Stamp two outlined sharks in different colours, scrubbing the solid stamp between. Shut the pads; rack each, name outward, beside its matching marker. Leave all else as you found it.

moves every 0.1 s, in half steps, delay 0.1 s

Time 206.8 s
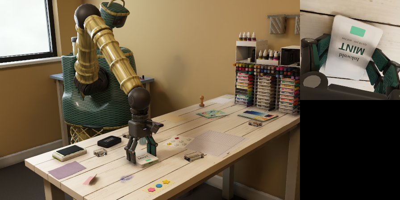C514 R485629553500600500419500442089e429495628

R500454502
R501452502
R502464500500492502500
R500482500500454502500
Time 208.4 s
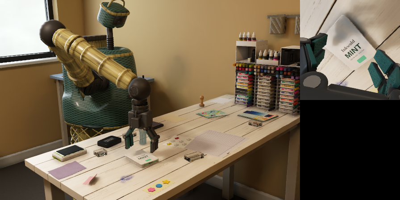C514 R485619553499600499597500477095e391515610

R502500500502396500500e470544478
R502500499510432502500
R504502493517470508500
R509504490523488514500
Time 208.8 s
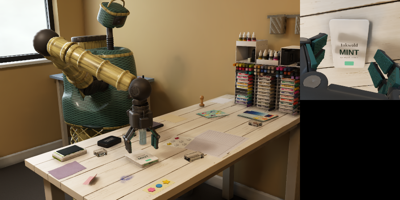C514 R485619552498600502593501536095e388521607

R511504488529488515500
R511504488531488516500
R509504488529488515500
R509502488529488515500
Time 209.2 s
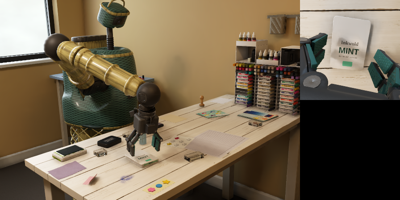C514 R487620549485596523588503547095e405527602

R509502488531486518500
R509504488531486518500
R509506490527488515500
R506516493518492511500
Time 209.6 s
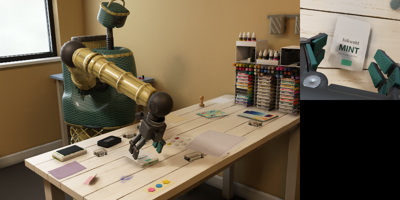C514 R489621547472588539584502555095e419534600

R502526499
R502520500
R500506502
hold
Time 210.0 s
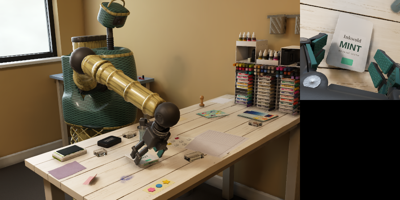C514 R490625546467583545581501558095e426540599

R500498502500500500500
R500500500
R500504500
R500506502499498498500
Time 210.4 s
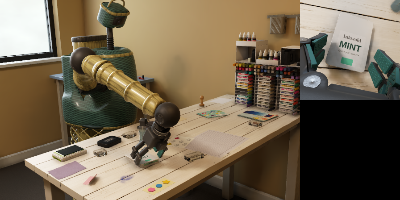C514 R490625546467583545581501558095e426540599

R500506502
R500504502
R500502500
hold
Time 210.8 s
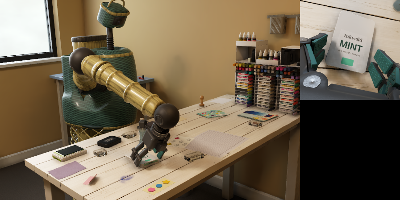C514 R490627546467583545581500559095e426540598

R500498500500500500477
hold
hold
hold
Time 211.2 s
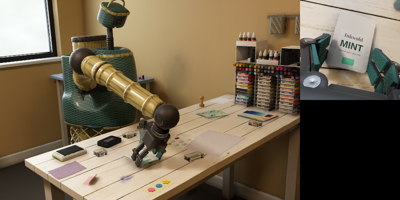C514 R490627546467583545581500559084e426540598

R500494502
R501468504
R506440510500502500500
R524438535498510500500
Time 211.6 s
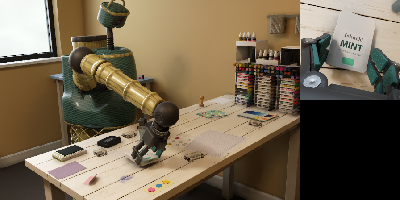C514 R490623546467583545581500559083e425539599

R544454564496518499500
R556468582496522499500e484462515
R563474589496526499500e486464515
R564478594494526499500e490462516
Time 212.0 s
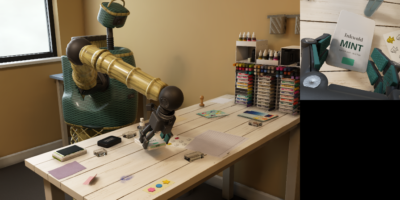C514 R499614560474585546588501548083e423530602

R565478596494526499500
R564476594497528497500
R564478594497528497500
R564478594496526499500
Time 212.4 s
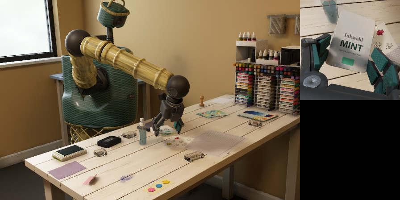C514 R514609582485587546596502527083e421520607

R567478595494526499500
R566478594494526499500
R564480594497526497500
R564482594497526497500
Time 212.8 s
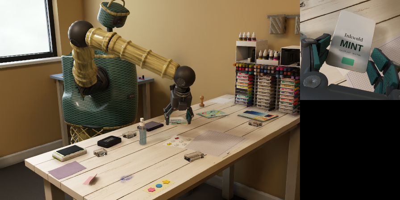C514 R528605602494589544600502508083e425511613

R566484594495528497500
R566488594494528499500
R566490594494526499500
R567494595495526497500
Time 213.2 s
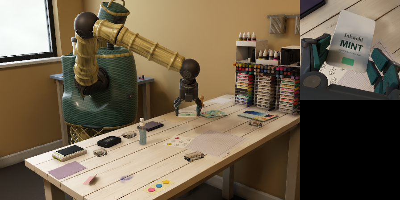C514 R541602622503591541599501489083e432502622

R565494596497526497500
R565496596503524497500
R567500597508520494500
R566506594512518493500
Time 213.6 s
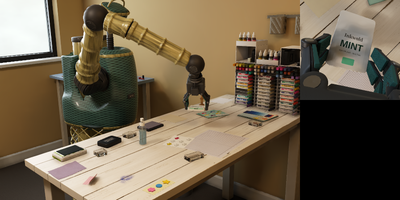C514 R555602643512591540596499472083e441496630

R565506596513518491500
R566508594513518491500
R567510595512518493500
R565514596512516493500
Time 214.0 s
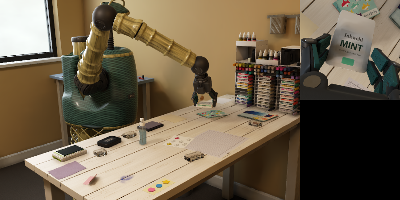C514 R567603660521587545592498461083e447497632

R564516594512516493500
R564516594513518491500e553510521
R566518594513518491500
R566518594512518493500
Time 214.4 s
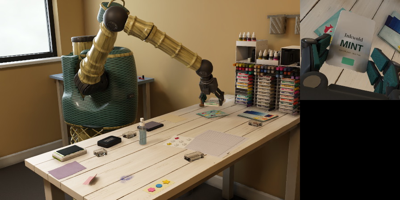C514 R580607681531582549586497450083e459498637

R566518594512518493500
R564518594511518490500
R566518594511518490500
R566520594512518493500
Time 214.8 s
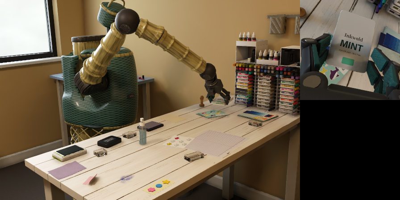C514 R594611701541576550579498439083e472501643

R564518592512518493500
R557516580510516492500
R549510568508514492500
R547506559
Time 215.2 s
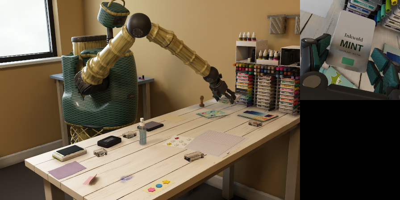C514 R607615719550570550571499430083e484507650

R547504553
R542502545502500499500
R537500536
R520500519
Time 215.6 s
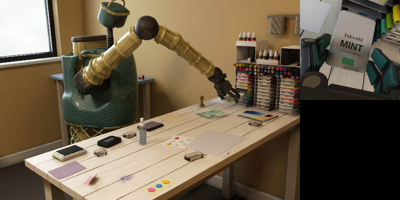C514 R617615730552568551570500428083e495511659

hold
hold
hold
hold
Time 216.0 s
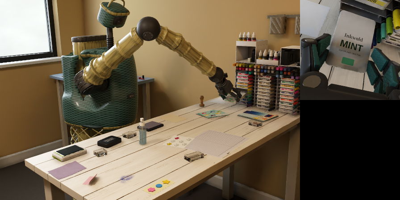C514 R617616731553568551570500428083e495511659

hold
hold
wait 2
R510500511
R518500519
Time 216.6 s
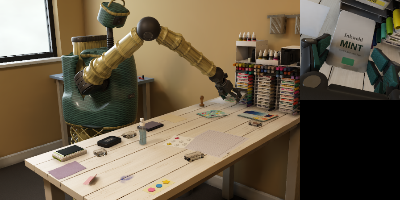C514 R618615732553568551570500428083e496511660

R518500519498502500500
R512500511
R505502505
R503504503500500502500
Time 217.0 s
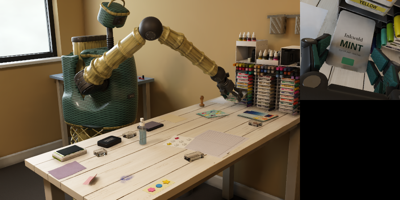C514 R621616735553568550569499428083e499511664

R505492505491500510500e506466561
R507480506483500519500e507438613
R508476510481500518500e506442617
R504482507486500513500e506462586
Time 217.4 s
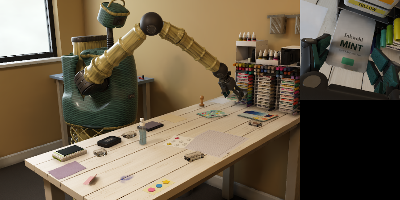C514 R622614736547576545569500428083e499506674

R502492500e504482544
R502496499498500501500e501494515
Re500500502
hold
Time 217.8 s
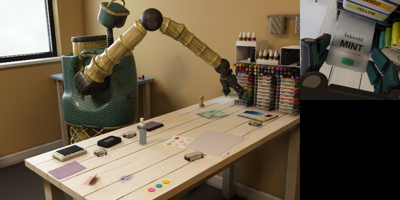C514 R622612736544580541569499428083e500501686

R500498502
R508496510498500501500
R517496516495500505500
R520494519494500507500
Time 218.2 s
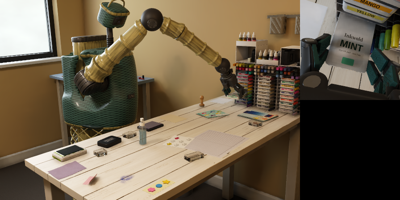C514 R624612737543581540570499428083e500501687

R516496518495500505510
R510498511498500501507
hold
hold
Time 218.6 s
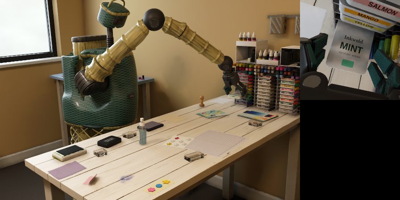C514 R626611740540583538570499428090e503501695

R497500497
R483500484
R465500467
R450504451
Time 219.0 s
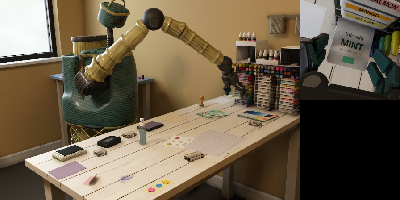C514 R624611738540583538570499428091e502500694

R447510448
R461522464
R483528484502500500500
R497520495
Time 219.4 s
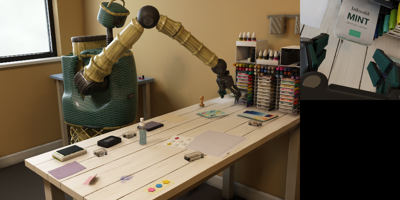C514 R615615729541583539569499428091e497498682

R500508498
hold
R500500502500500500460
R500500500500500500460
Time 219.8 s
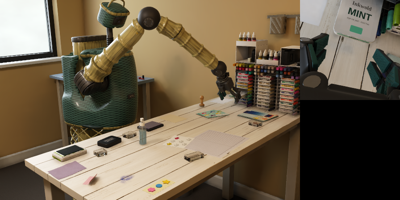C514 R615616729541583539569500428090e497499682

R500500500500500500460
R500498502500500500471
R500500502
hold
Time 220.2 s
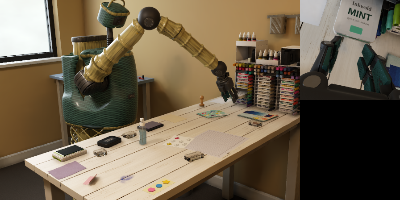C514 R615616729541583539569500428047e497499682

hold
hold
R512498511
R522496520498500500500
R527494525
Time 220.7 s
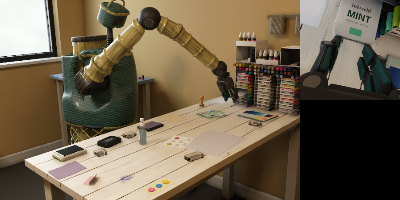C514 R617616730541583539570500428047e497499682

R528492527
R534496531
R539496532
R541498533
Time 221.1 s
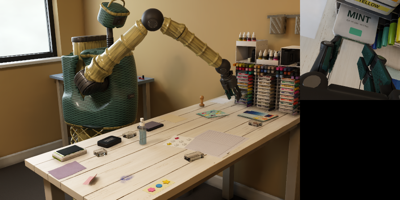C514 R623615736541583538570499428046e501501689

R540500530
R533500525
R524500518
R512498509
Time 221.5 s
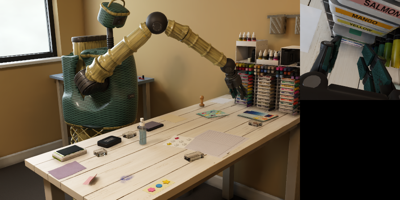C514 R631615742540583538570499428046e507506696

hold
hold
hold
R483500486
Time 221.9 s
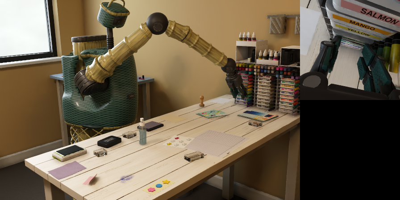C514 R632615743541583538569499428046e507506696

R464500469
R448498450
R445500447
R455500458
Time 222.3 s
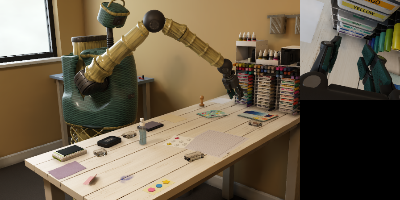C514 R624615735541583538569499428046e503503690

R470500472
R485500486
hold
hold
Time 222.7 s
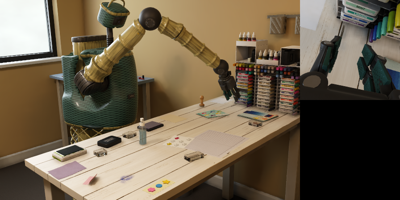C514 R618615730541583538569499428046e498500683

R500500500
hold
hold
B500500496
B500500485
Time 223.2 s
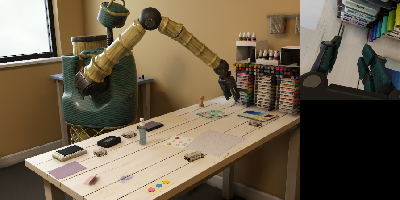C514 R618615730541583538569499428046e498500683

B500500469
R497498495 B500500454
B500500442
B500500434
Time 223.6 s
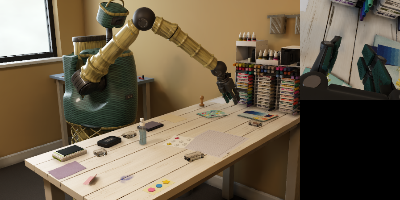C514 R612615709545583534561499421046e490499678

R500500500 B500500430
B500500431
B500500436
B500500446
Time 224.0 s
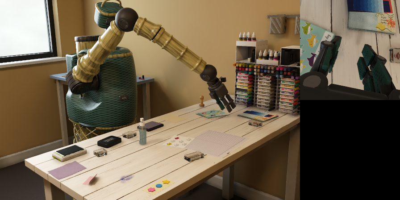C514 R593615669551583523542499409046e465500665

B500500459
R501500502 B500500475
R501500502
R503500505
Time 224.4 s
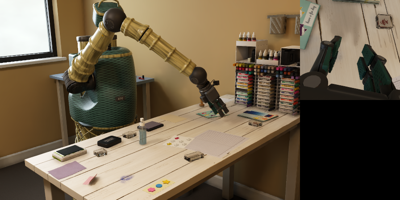C514 R584615656553583519535499406046e456500662

hold
hold
hold
hold
R487472495
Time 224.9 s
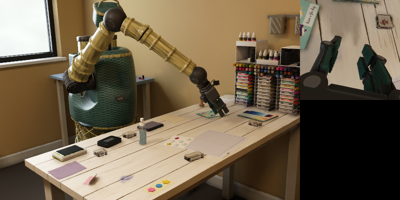C514 R584615657553583519535499406046e456500662

R472442487
R456418479
R443418474500500500540
R425438463499496504540
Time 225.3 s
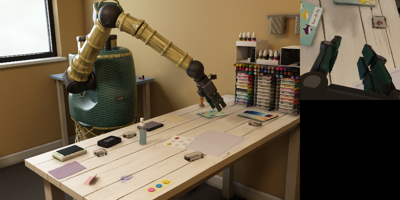C514 R579604654553583519535499406046e448493663

R408464455498492510540
R401486451495490511521
R399496451495490511500e436478491
R396502452495490511500e438480491
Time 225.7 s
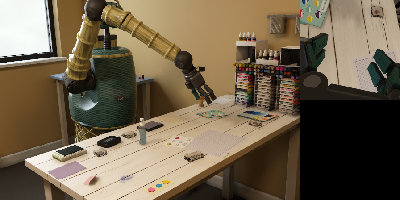C514 R561595645549585519539498408093e432486661

R396502452495490511500e437484489
R395502450495490511500e436486491
R395502450495492511500
R396500452495492511500
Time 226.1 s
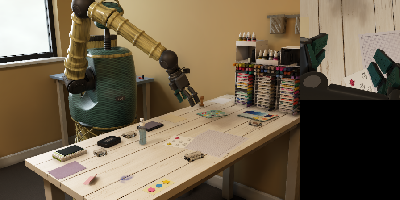C514 R539595634541589519545498411093e418482659

R396502452495490511500
R395502450495490513500
R397502450495490513500
R398502453495490511500
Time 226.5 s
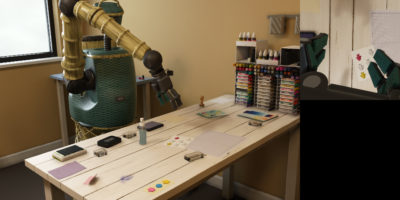C514 R517595624534592518551498414093e404480657

R395502450495492511500e448492502
R397500450495492511500e453492505
R398500453495492511500
R399502451493492511500
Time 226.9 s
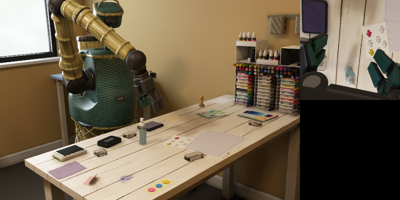C514 R492595612525595516557499418093e388479656

R395502448493494511500
R395502450493494511500
R397500450493494511500
R397500450493494511500
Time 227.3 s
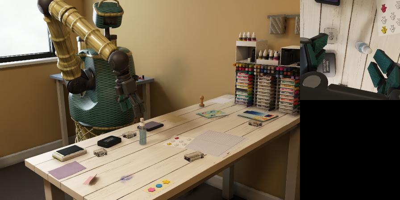C514 R473595602520597513561499420093e379478657

R397500450491494510500
R397500450491494510500e464496512
R395500450493494511500
R397500448493494513500
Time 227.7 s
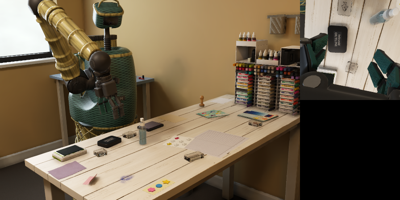C514 R451596592513599509564498423093e368479658

R395502450493494511500
R395502450491494510500
R395502450491494510500
R403516452493494511500
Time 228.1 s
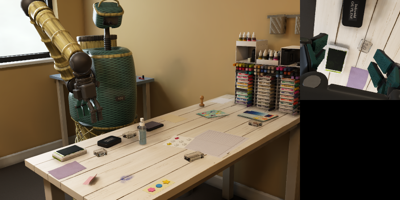C514 R426596579506600504568499427093e357480660

R415538459493494511500
R445572472
R472594489
R490586498
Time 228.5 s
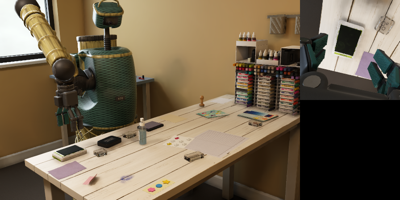C514 R412604572501600501570500429093e354483656

R496560499
R501528502
R501508502
R502498500
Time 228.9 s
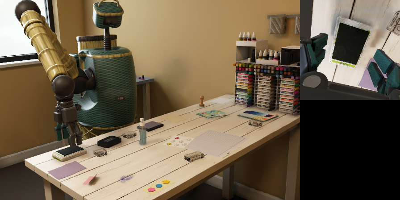C514 R410617572500600500570500429093e356488650

hold
hold
R502500500
R500508500
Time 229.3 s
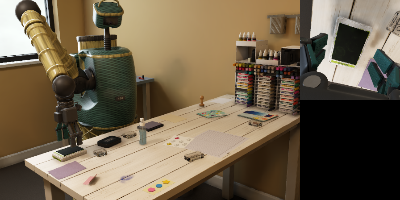C514 R411617572500600500570500429093e356487650

R498522501498500501500
R495532503
R498532501498500501500
R498528500
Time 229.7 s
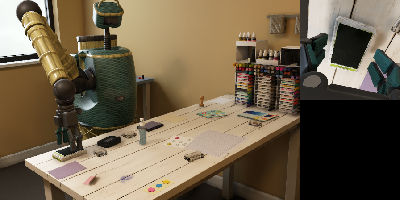C514 R410622572499600499570500429093e358488649

R498526501
R500520502
R500512502
R502504500
